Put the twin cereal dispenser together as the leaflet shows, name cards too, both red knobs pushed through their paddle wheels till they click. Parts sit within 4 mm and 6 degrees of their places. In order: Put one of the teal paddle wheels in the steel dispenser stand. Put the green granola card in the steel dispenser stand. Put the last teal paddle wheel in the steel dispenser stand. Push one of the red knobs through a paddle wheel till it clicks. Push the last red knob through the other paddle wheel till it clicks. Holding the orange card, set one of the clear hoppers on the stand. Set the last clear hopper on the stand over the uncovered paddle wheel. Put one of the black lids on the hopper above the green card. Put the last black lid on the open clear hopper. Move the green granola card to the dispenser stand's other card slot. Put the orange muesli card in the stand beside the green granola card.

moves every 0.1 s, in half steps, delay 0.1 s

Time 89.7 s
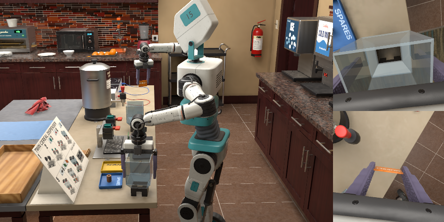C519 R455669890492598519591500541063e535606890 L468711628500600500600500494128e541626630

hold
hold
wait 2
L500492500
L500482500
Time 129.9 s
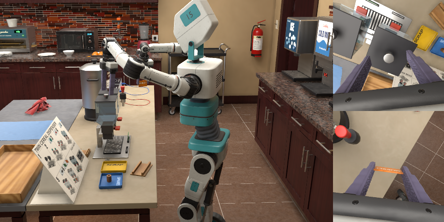C519 R455669890492598519591500541063e535606890 L418641739490600498559504420084e461595677

L576488544504442493500e509472513
L589506554507428493500e505478514
L587526561507422493500e502484517
L578540564509422495500e499486520
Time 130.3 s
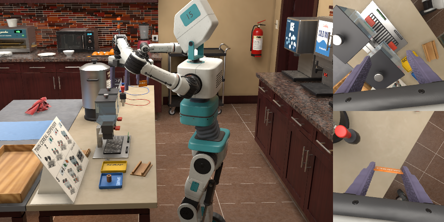C519 R455669890492598519591500541063e535606890 L435640750494600499589504455084e462590680

L561560563510422493500e495494521
L543576561512422495500
L524592555511422498500
L508600547511420500500
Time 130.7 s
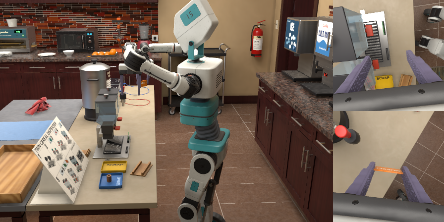C519 R455669890492598519591500541063e535606890 L448654763497600503599503513084e461588685

L496604539510420502500e485514531
L489608532510422502500e485514536
L482608528510422505500
L478608523508422506500
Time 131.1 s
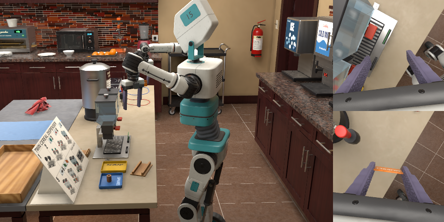C519 R455669890492598519591500541063e535606890 L447678771492599506574502567084e458591693

L475608520507422507500
L474606519505422509500e482532566
L475596515505430509500e486530565
L480580511504442507500
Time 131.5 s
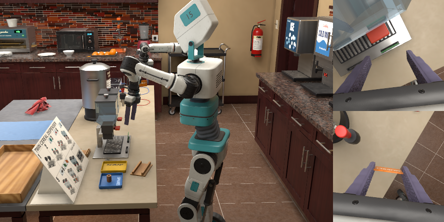C519 R455669890492598519591500541063e535606890 L441701776483598503524502597084e453598706

L486556505503458506500
L491534503501474504500e492530515
L496514501e496518504
hold
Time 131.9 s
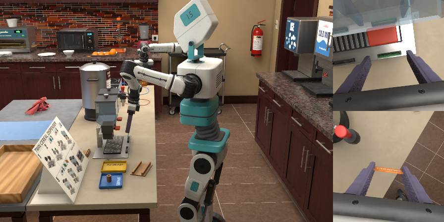C519 R455669890492598519591500541063e535606890 L439712777479598499497500600084e451605714

L499498501500500500500
hold
L500500500
hold
L500508500
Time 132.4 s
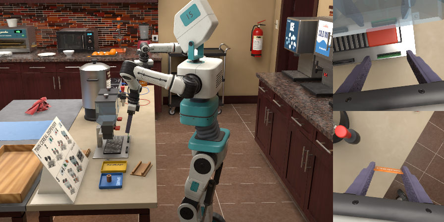C519 R455669890492598519591500541063e535606890 L439712777479598499496500600084e451605714

L500518500
L500530500
L500538500e492534500
L500540500e490544495
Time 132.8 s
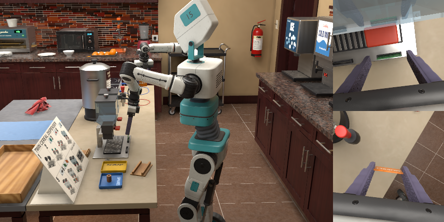C519 R455669890492598519591500541063e535606890 L439716777479598499496501600084e451608715

L499536499e493536496
L499526499
L501516499
hold
